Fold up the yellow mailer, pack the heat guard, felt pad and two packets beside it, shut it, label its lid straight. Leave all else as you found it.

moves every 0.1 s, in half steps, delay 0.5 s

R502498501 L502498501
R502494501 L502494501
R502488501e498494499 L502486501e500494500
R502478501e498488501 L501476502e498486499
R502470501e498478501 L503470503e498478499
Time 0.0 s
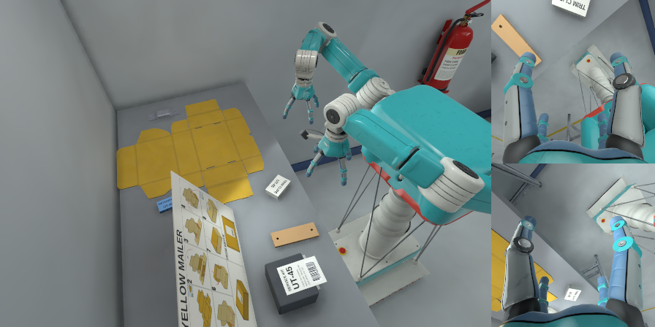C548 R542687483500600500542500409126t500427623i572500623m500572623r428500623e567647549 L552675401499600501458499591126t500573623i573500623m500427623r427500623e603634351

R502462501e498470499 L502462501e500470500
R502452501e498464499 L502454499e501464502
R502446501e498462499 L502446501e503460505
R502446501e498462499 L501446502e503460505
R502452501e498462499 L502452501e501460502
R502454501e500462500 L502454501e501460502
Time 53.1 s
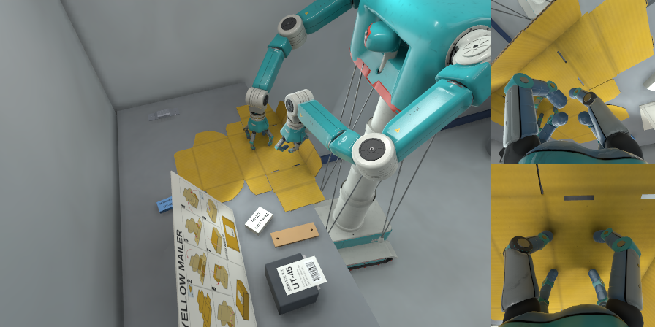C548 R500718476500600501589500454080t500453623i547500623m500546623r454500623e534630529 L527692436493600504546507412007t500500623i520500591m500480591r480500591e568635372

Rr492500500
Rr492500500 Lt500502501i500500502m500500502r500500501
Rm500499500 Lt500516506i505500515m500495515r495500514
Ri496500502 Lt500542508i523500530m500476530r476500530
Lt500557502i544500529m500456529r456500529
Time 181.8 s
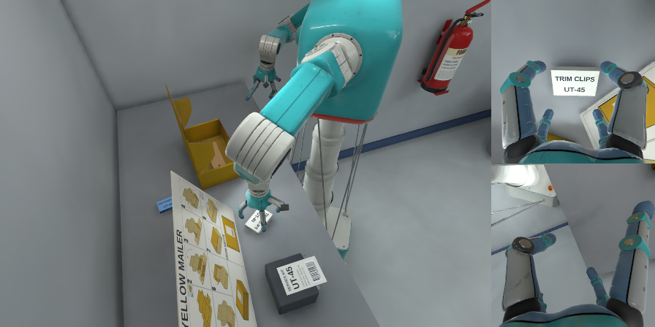C548 R507687519489599513433483572069t500458623i594500610m500541623r407500611e537649578 L498706379500600500517500401102t500558623i558500623m500442623r442500623e500591342

L500552500
L502528501
hold
L502500499
hold
L500500500
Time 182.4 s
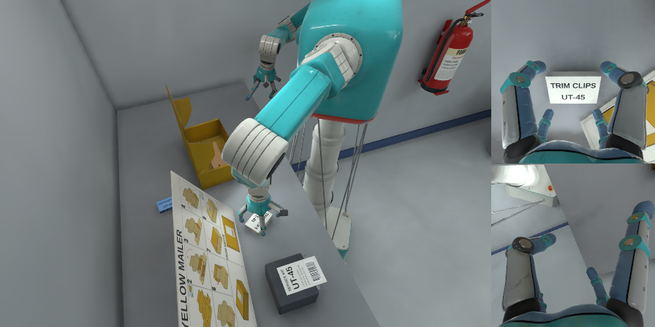C548 R507687519489599513433483572069t500458623i594500610m500541623r407500611e537649578 L498713379500600500514500401102t500558623i558500623m500442623r442500623e497597343

hold
hold
hold
hold
L502500501
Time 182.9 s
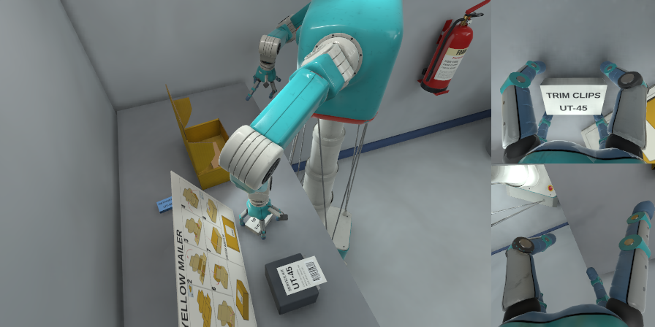C548 R507687519489599513433483572069t500458623i594500610m500541623r407500611e537649578 L498718379500600500514500401102t500558623i558500623m500442623r442500623e496600344

hold
L502500499
L501500498
hold
hold
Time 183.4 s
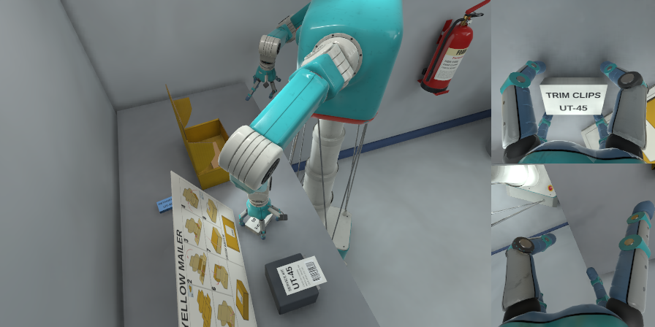C548 R507687519489599513433483572069t500458623i594500610m500541623r407500611e537649578 L498718379500600500514500401102t500558623i558500623m500442623r442500623e496600344

hold
Lt500491500i492500500m500509500r509500500
Lt500487500i488500500m500513500r512500500
L502500501i488500500m500513500r512500500
Lt500494500i488500500m500512500r513500500
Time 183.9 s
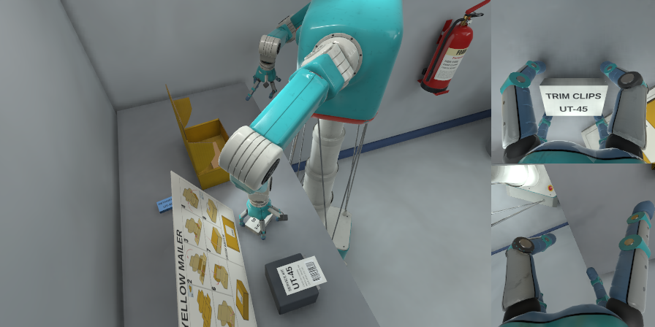C548 R507687519489599513433483572069t500458623i594500610m500541623r407500611e537649578 L498718379500600500514500401102t500558623i558500623m500442623r442500623e496601344

Lt500497500i488500500m500512500r513500500
Lt500506500i496500500m500504500r504500500
Lt500499500i488500499m500511499r509500499
Lt500491500i481500497m500518497r516500498
Li478500497m500521496r520500497
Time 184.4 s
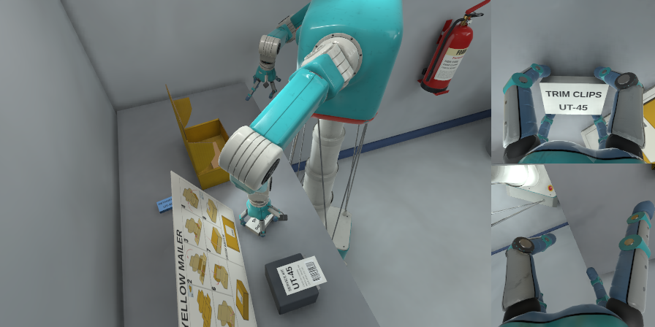C548 R507687519489599513433483572069t500458623i594500610m500541623r407500611e537649578 L498718379500600500514500401080t500547623i549500623m500453623r450500623e496601344

Lt500491499i478500496r518500497
hold
hold
L500472500500498500500
L496446505500492500500
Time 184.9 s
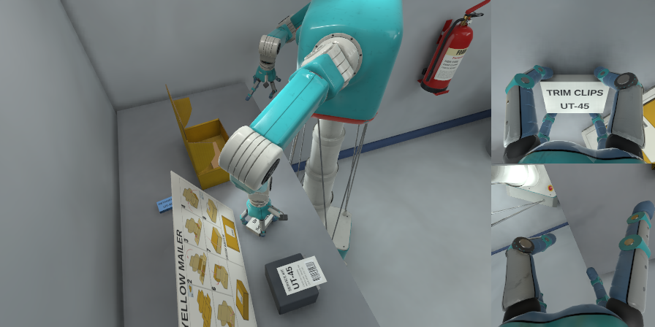C548 R507687519489599513433483572069t500458623i594500610m500541623r407500611e537649578 L498718379500600500514500401077t500547623i546500623m500457623r457500623e496601344

L483438522499476502500
L472446540500460506500
L466450546500446508500
L465454544500438508500
L470454539502434509500
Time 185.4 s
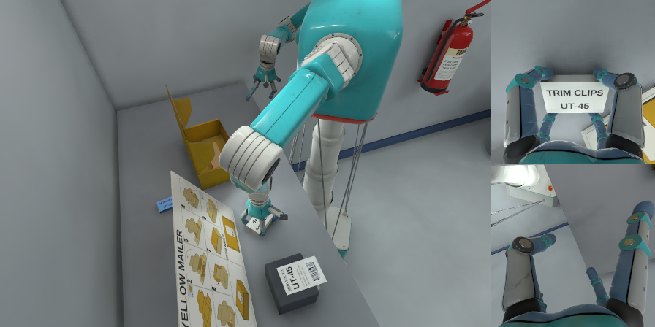C548 R507687519489599513433483572069t500458623i594500610m500541623r407500611e537650578 L498716379500600500514500401075t500547623i546500623m500458623r458500623e497599344

L478454533502434509500
L487454525502436509500
L493454525502438509500e496492505
L497462547500450508500m501519496r516500497e469506520
L497472576498466506500m502519496e443534540
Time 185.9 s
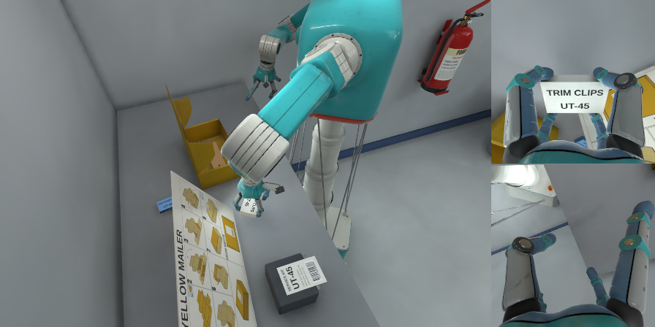C548 R507687519489599513433483572069t500458623i594500610m500541623r407500611e537649578 L491702388494600499551502414075t500547623i546500623m500458623r458500623e498593343

L495482598499482504500m502519496e425550560
L494490609m502519496e417554578
L487492611m502519496e420548592
L481492609499502502500m502519496e428540600
L465496602m502519496
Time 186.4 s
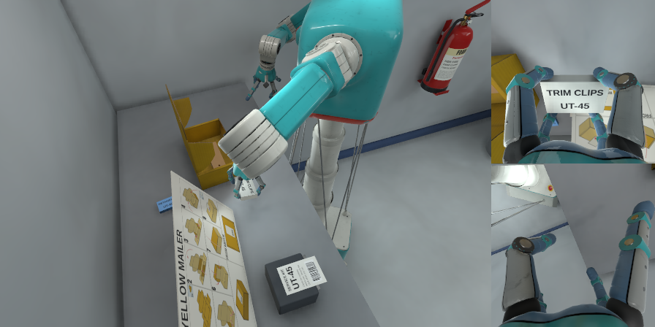C548 R507687519489598513433483572069t500458623i594500610m500541623r407500611e537649578 L487691398488599495589509455075t500547623i546500623m500458623r458500623e496591345

L451498598499500502500m502519496
L444500594m502519496
L441500591m502519496
L429506573502500499500m502519496
L419518550504500495500m503519496
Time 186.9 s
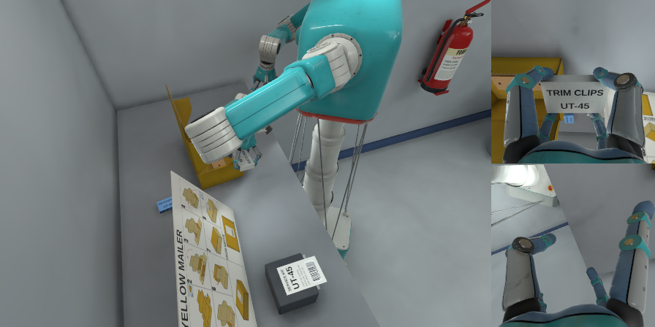C548 R507687519489599513433483572069t500458623i594500610m500541623r407500611e537650578 L484688426486599493592510462075t500547623i546500623m500458623r458500623e475604366

L425540522505500489500m503519496
L441560502508500488500m503519496
L468570495508500488500m503519496e507536504
L490572493507500490500m503519496e509538507
L499558496504502493500m503519496
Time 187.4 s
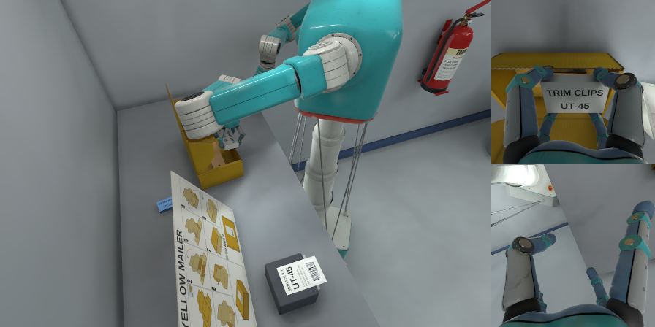C548 R507687519489599513433483572069t500458623i594500610m500541623r407500611e537649578 L468689450486599493592510462075t500547623i546500623m500458623r458500623e466608388

L502544494504500495500m503519496
L501522498503500497500m503519496
L501504498m503519496
Lm504519496
Lm504519496
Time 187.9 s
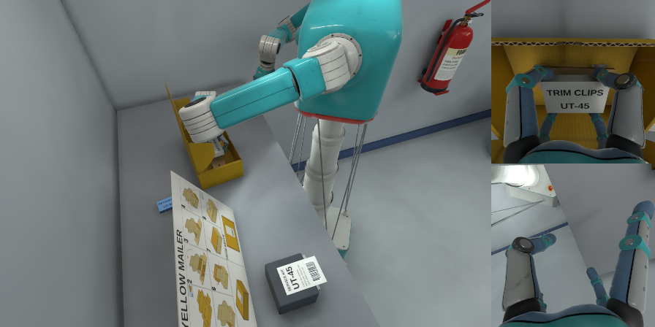C548 R507687519489599513433483572069t500458623i594500610m500541623r407500611e537649578 L455705453497600498593502463075t500547623i546500623m500458623r458500623e467616391

Lm504519496
Lm504519496
Lm504519496
L502498499i478500496m504519496
Lm504519496
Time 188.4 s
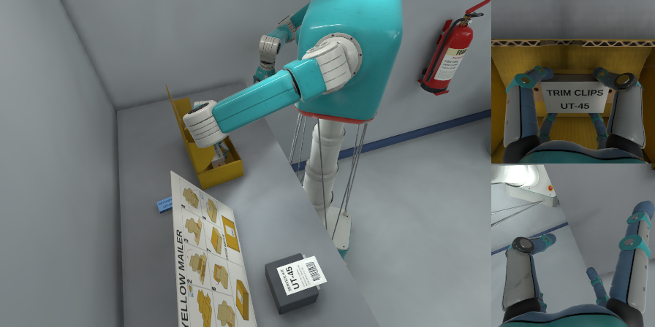C548 R507687519489599513433483572069t500458623i594500610m500541623r407500611e537649578 L455711452500600500593500462075t500547623i546500623m500458623r458500623e468620391

Lm504519496r515500498
Lm504519496
Lm504519496
Lt500496500i489500499m502510499r508500499
Lt500501500i500500501m500501500r501500500
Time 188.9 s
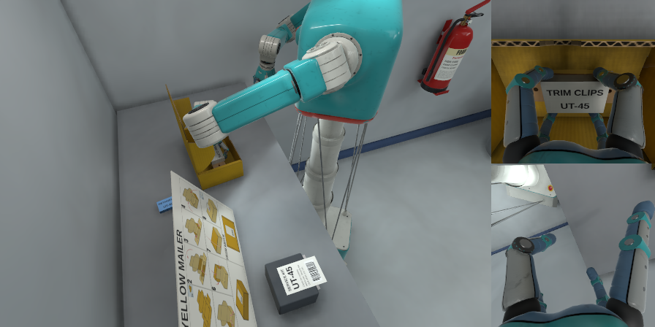C548 R507687519489599513433483572069t500458623i594500610m500541623r407500611e537649578 L455711452500600500593500462075t500547623i546500623m500458623r458500623e468620391

Lt500501500i501500500m500499500r499500500
Lt500502500i502500500m500498500r498500500
L502496501t500503500i503500500m500497500r497500500
Lt500508500i507500500m500489500r489500500
Lt500513500i512500500m500484500r483500500
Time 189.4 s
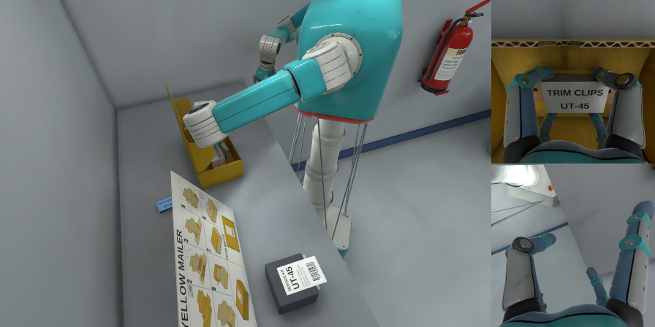C548 R507687519489599513433483572069t500458623i594500610m500541623r407500611e537649578 L455711452500600500593500462076t500547623i546500623m500458623r458500623e468620391

L501496498t500507500i508500500m500488500r488500500
Lt500502500m500495500r495500500
Lt500498500
L502498501i499500500e493488509
Le486470521
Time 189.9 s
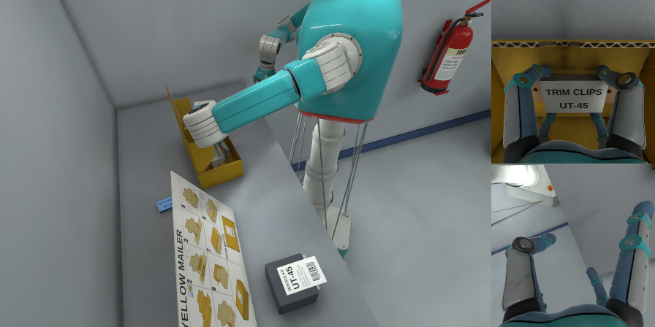C548 R507687519489599513433483572069t500458623i594500610m500541623r407500611e537649578 L455711452500600500593500462086t500552623i551500623m500452623r453500623e468620391

Le482456528
Le482456532
Le484454535
Le487456540
Le489458538
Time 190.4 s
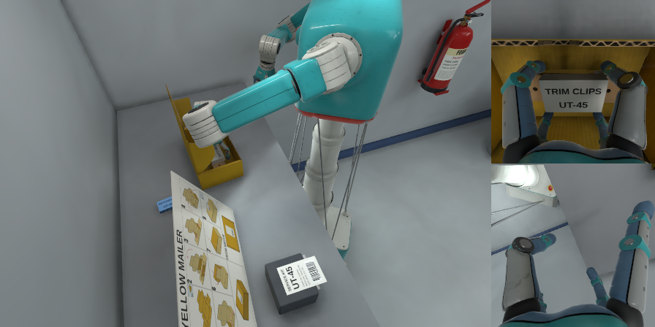C548 R507687519489599513433483572069t500458623i594500610m500541623r407500611e537649578 L455711452500600500593500462103t500558623i559500623m500441623r441500623e468619392

Le491460545
L502498499498500499500e495468540
hold
L502498499
hold
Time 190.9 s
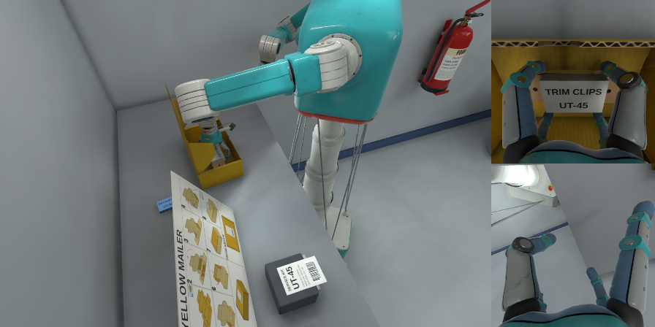C548 R507687519489599513433483572069t500458623i594500610m500541623r407500611e537650578 L455711452500600500593500462103t500558623i558500623m500441623r441500623e463607400

hold
hold
L502474499i499500500m500501500r501500500
L502450499t500489501i484500501m500516501r516500501
L502440501499500502500t500497500i498500500m500502500r503500500
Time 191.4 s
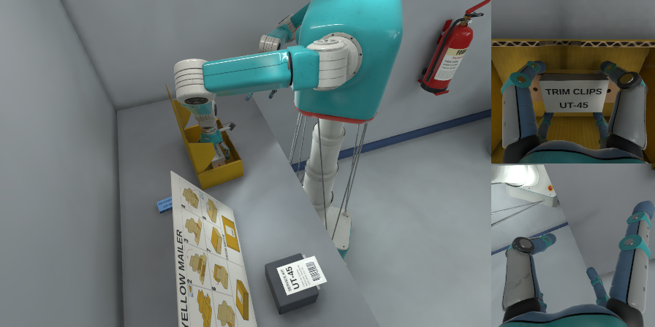C548 R507687519489599513433483572069t500458623i594500610m500541623r407500611e537649578 L455711452500600499593500462103t500558623i558500623m500441623r441500623e462601408

L504438501499498504500t500490500i486500500m500514500r514500500
L506416502498496506500t500503499i505500499m500496499r496500499e504430493
L508388500498494508500r495500499
L509370496498490508500
L510362493498484508500
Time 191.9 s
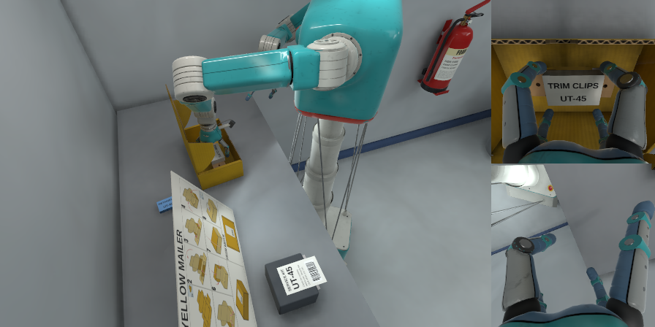C548 R507687519489599513433483572069t500458623i594500610m500541623r407500611e537649578 L455706452500600499593500462097t500555624i554500624m500445624r445500624e462597406

L511360491498480506500e531406463
L510360493499480504500e538408463
L510362494499480504500e543416465
L509364490498478506500
L498368477500474506500
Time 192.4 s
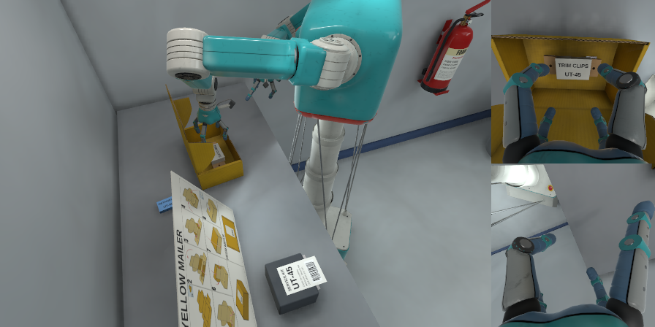C548 R507687519489599513433483572069t500458623i594500610m500541623r407500611e537650578 L456681452494600498594505467094t500554623i553500623m500447623r447500623e464577401

L482380460503466505500
L455418433503454503500
L428458409505444504500e533502435
L414484394505440504500e526514439
L412494394507442504500e519522449
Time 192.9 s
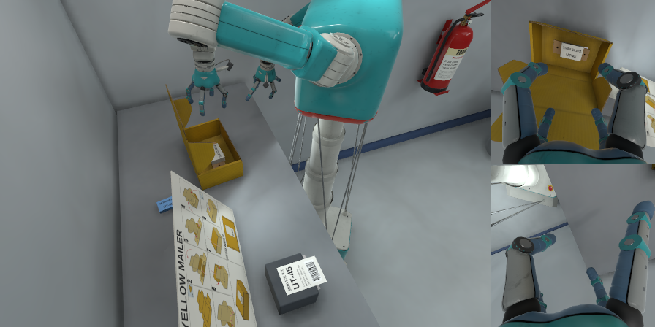C548 R507687519489599513433483572069t500458623i594500610m500541623r407500611e537649578 L458644450489599496598510485096t500555623i555500623m500446623r445500623e475554390

L412498392507442504500e511524460
L414504394505442504500e504526470
L418524400506442502500e494526486
L428550411506444502500e482540491
L449584438504456499500e471552498
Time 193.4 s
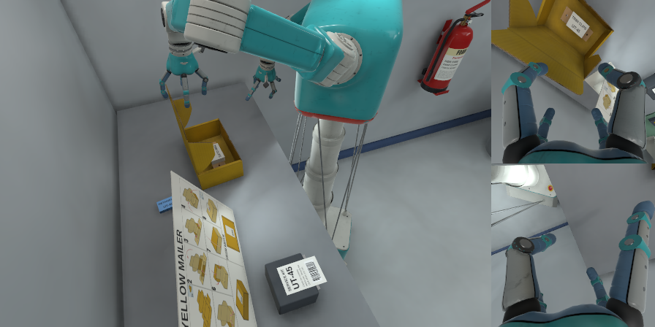C548 R507687519489599513433483572069t500458623i594500610m500541623r407500611e537649578 L444625431488599495595513529096t500555623i555500623m500446623r445500623e485550373

L469614462503466497500
L488630484501476496500
L497634497501482496500
L502636501502484494500e458564532
L502634501502484494500e461570535
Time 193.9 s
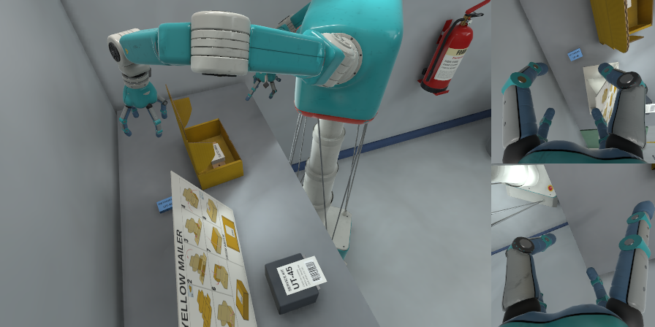C548 R507687519489599513433483572069t500458623i594500610m500541623r407500611e537649578 L422631403489599495566511574096t500555623i555500623m500446623r445500623e485558366

L500634500501486496500e465582534
L502634501502486494500e469594537
Re499498502 L502628501504486495500e477596537
L500612500503486497500
L500574500501490498500
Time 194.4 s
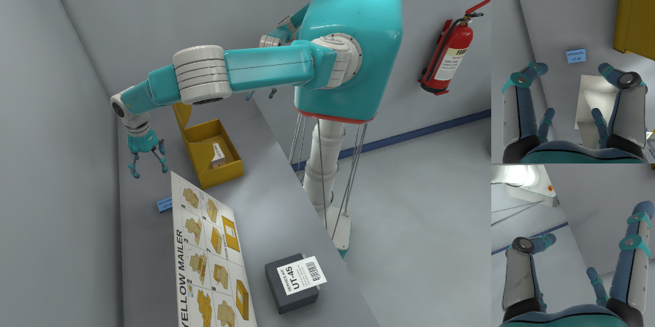C548 R507687519489599513433483572069t500458623i594500610m500541623r407500611e537649578 L418666398495600495547507588096t500555623i555500623m500446623r445500623e474574371

L502534499
hold
hold
L500496500
hold
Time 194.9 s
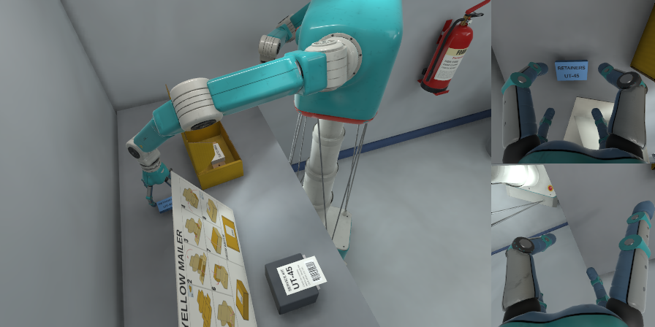C548 R507687519489599513433483572069t500458623i594500610m500541623r407500611e537649578 L417701399502600496535503594096t500555623i555500623m500446623r445500623e467599381

hold
L502500501
L495512503500502500500
L490528506500506500500
L492544506
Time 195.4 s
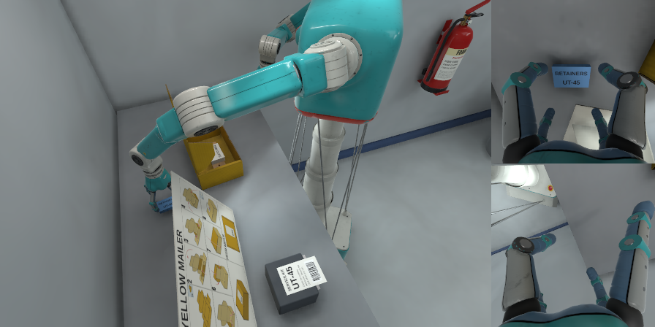C548 R507687519489599513433483572069t500458623i594500610m500541623r407500611e537649578 L417706398502600496533503594096t500555623i555500623m500446623r445500623e467603383

L497550503
L502532499
L502504499
hold
hold
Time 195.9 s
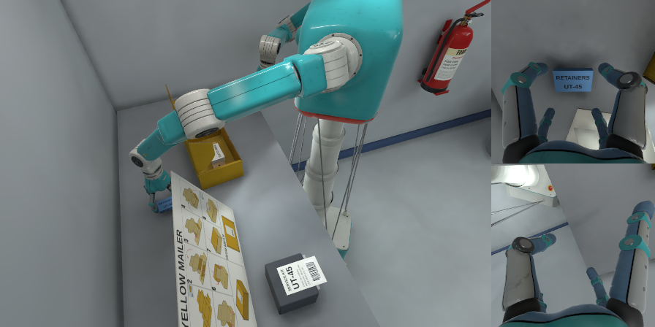C548 R507687519489599513433483572069t500458623i594500610m500541623r407500611e537649578 L416709399502600496535503594096t500555623i555500623m500446623r445500623e467607385

hold
L501500498
hold
L502498501
hold
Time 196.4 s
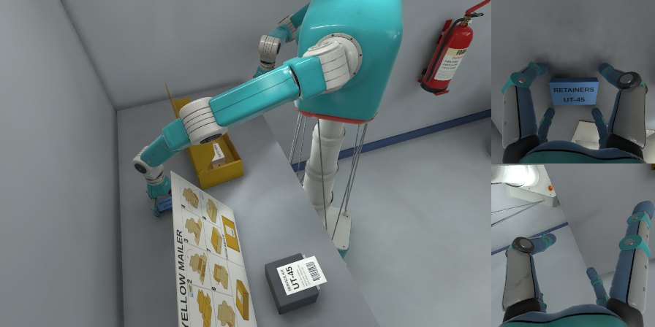C548 R507687519489599513433483572069t500458623i594500610m500541623r407500611e537649578 L416716400502600496535503593096t500555623i555500623m500446623r445500623e467614388

hold
hold
L502498501
L502500501
hold
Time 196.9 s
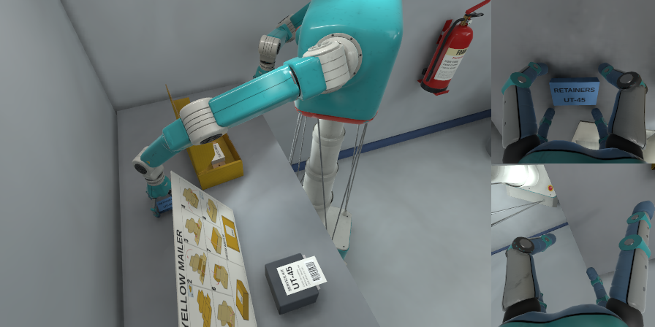C548 R507687519489599513433483572069t500458623i594500610m500541623r407500611e537649578 L416716399502600496535503594096t500555623i555500623m500446623r445500623e467615388

L502500499
L501500498
L501500498
L502500501
L502498501
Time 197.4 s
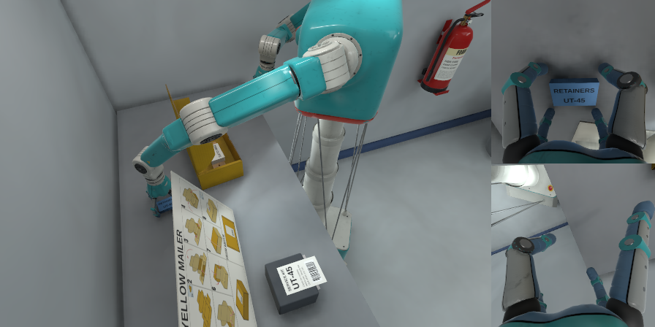C548 R507687519489599513433483572069t500458623i594500610m500541623r407500611e537649578 L416716400502600496535503593096t500555623i555500623m500446623r445500623e467615388

hold
hold
hold
L502498501
L502500501
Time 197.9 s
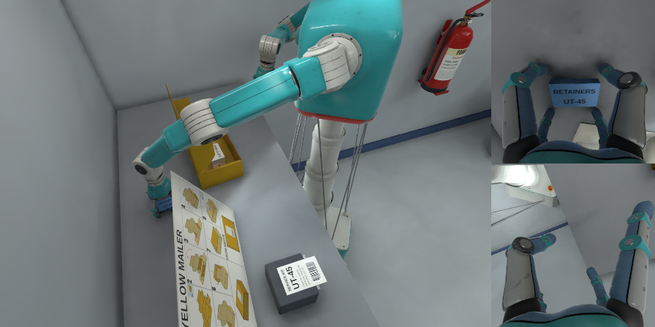C548 R507687519489599513433483572069t500458623i594500610m500541623r407500611e537649578 L416717399502600496535503593096t500555623i555500623m500446623r445500623e468616388

hold
L501500498
L502502499
hold
hold
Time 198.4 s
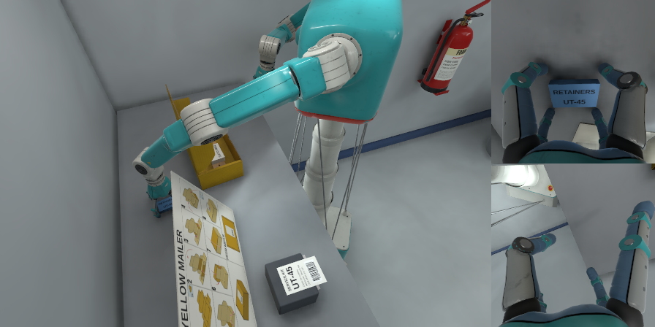C548 R507687519489599513433483572069t500458623i594500610m500541623r407500611e537649578 L416717400502600496535503594096t500555623i555500623m500446623r445500623e468616388

hold
Lt500489500i491500500m500508500r509500500
Lt500485500i487500500m500512500r513500500
Lm500512500r512500500
L502500499t500494500i487500500m500512500r512500500
